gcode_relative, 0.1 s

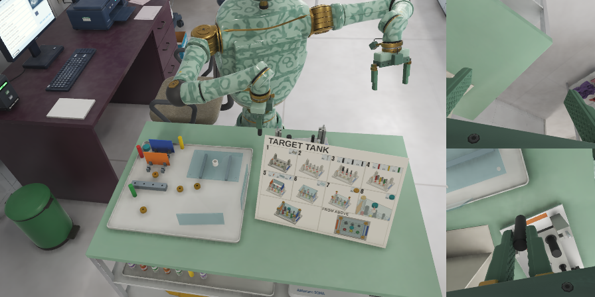R 444 -122 182, 0 0 -100, -90 44 0, 15. L 428 378 231, 38 0 -92, 0 100 0, 110. Base. Camera 1342 -380 1056, -68 9 -73, 21 97 -8

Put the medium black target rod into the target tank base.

T1 G91 G1 X1.8 Y22.8 Z0.6 A0.2 B0.1 C1.3 S0.0
